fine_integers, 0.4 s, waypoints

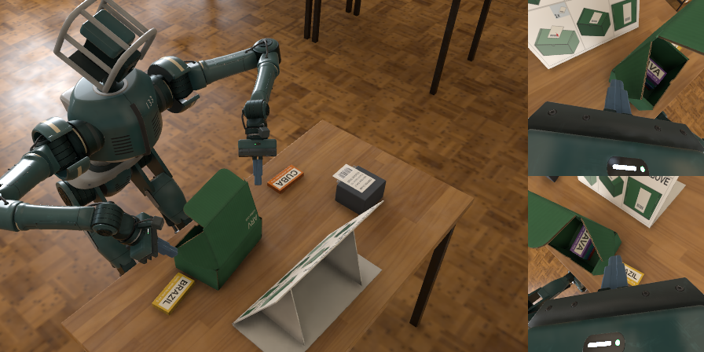R 511 -216 205, 32 52 -79, 77 -63 -10, 0. L 482 141 172, 51 -53 -68, -72 -69 0, 0. Base. Camera 1270 -723 1331, -48 54 -70, 75 67 0
51138,-21573,20542,-24308,-11095,-7630,0,48151,14087,17220,24065,-10303,10524,0,0,0,0

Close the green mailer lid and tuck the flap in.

53289,-19492,17880,-21701,-13239,-9213,0,48179,14071,17254,24040,-10303,10513,11,-9,20,-1
